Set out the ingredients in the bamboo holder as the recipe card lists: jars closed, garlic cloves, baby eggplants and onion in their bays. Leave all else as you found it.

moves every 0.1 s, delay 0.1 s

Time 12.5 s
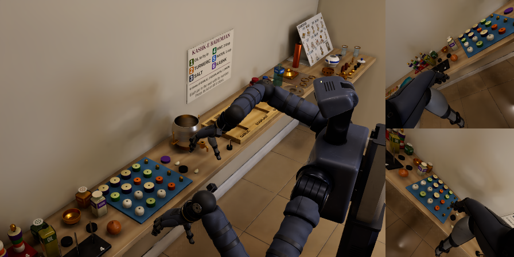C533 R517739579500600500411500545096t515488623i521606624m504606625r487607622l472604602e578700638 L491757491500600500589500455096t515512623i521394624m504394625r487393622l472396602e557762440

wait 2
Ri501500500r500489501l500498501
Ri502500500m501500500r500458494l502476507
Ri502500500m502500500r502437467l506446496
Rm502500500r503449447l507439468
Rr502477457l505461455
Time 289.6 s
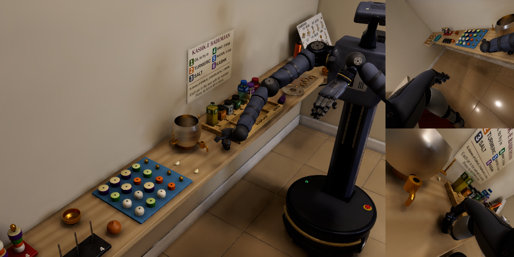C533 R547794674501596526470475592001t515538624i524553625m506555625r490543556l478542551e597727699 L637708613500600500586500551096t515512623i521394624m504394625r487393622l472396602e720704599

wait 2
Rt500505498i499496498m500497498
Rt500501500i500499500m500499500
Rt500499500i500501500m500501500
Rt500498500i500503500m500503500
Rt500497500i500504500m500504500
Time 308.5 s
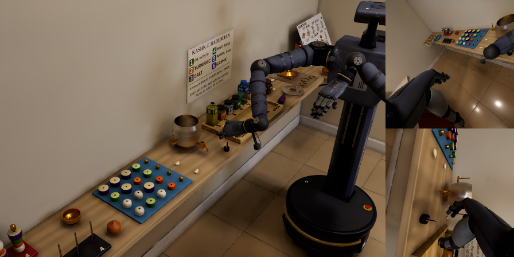C533 R548778670486572568401495486057t515505624i524577626m506577625r490540566l479539559e586708712 L637708613500600500586500551096t515512623i521394624m504394625r487393622l472396602e720704599

R499496503483505498500t500512500e491497526
R499496503484505498500t500504500i500496499m500496499
R500498503484505499500t501519497i499489498m500489497r500500498l500500498
R499497502483505499500t500501500i500499500m500499500r500500501l500500501
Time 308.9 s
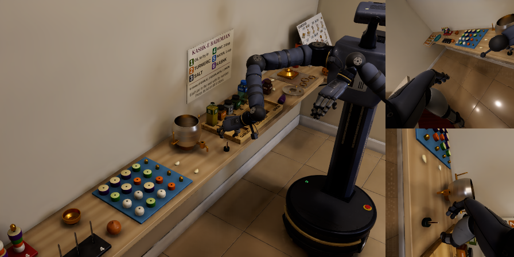C533 R548777671493587549400495495040t515517624i524573625m506572625r490540566l479539559e582707723 L637708613500600500586500551096t515512623i521394624m504394625r487393622l472396602e720704599

R499499503483505498500t501515497i500494499m500495499r500500499l500500499
R500499503483505498500t499494501i501506501m500506502r500500501l500500501
R500499503484505499500m500505501
R499499503486504499500
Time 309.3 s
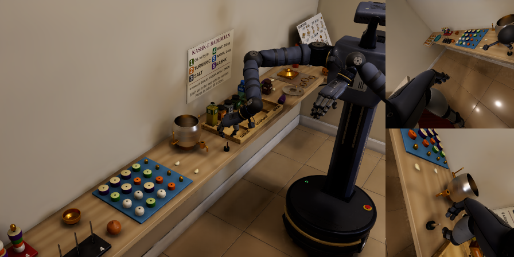C533 R548777671498597525400497503030t516526623i524570625m506570625r490540565l478539559e580706734 L637708613500600500586500551096t515512623i521394624m504394625r487393622l472396602e720704599

R499500502488504499500
R500500502491503499500
R500500501494502499500
hold
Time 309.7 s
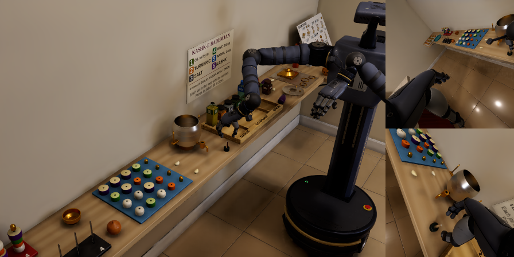C533 R548777671501600508400500509039t515520624i524574625m506574625r490540566l478539559e579707742 L637708613500600500586500551096t515512623i521394624m504394625r487393622l472396602e720704599

R500500501499500500500
hold
hold
hold
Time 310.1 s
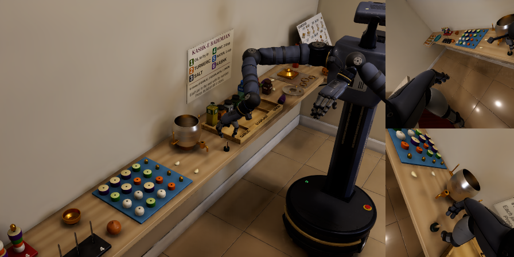C533 R547777671501600507400500509039t515520624i524574625m506574625r490540566l478539559e579707744 L637708613500600500586500551096t515512623i521394624m504394625r487393622l472396602e720704599

R501508499
R501517499
R500526500
R500531501
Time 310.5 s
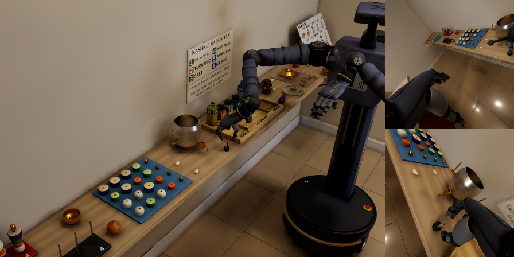C533 R548782671501600507400500509039t515520624i524574625m506574625r490540566l478539559e579708743 L637708613500600500586500551096t515512623i521394624m504394625r487393622l472396602e720704599

R500530500
R501525500
R501518501
R500511500
